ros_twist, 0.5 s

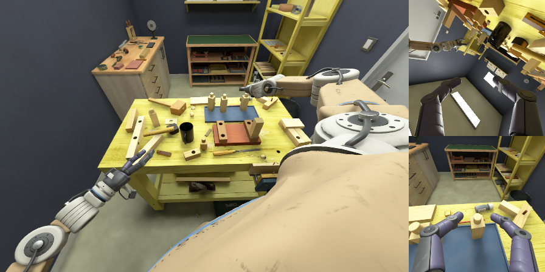R 494 -759 1079, 61 -62 -50, -71 -70 0, 51, tips 0 -34 146, 0 34 146. L 432 -75 1101, 31 -95 0, 77 25 -59, 60, tips 0 38 146, 0 -38 146. Base. Head -40 48. Camera 76 -54 1514, 51 -43 -74, -64 -77 0

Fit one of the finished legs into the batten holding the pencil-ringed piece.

right_twist: {linear: {x: 0.023, y: -0.027, z: -0.080}, angular: {x: 0.00, y: 0.00, z: 0.00}}
right_gripper: {position: 0.032}
right_thumb: {thumb_x: 0.000, thumb_y: 0.017, thumb_z: 0.000}
right_index: {index_x: 0.000, index_y: -0.016, index_z: 0.001}
left_twist: {linear: {x: 0.000, y: 0.000, z: 0.000}, angular: {x: 0.00, y: 0.00, z: 0.00}}
left_gripper: {position: 0.060}
left_thumb: {thumb_x: 0.000, thumb_y: 0.000, thumb_z: 0.000}
left_index: {index_x: 0.000, index_y: 0.000, index_z: 0.000}
cmd_vel: {linear: {x: 0.000, y: 0.000}, angular: {z: 0.000}}
head: {pan: 0.00, tilt: 0.00}
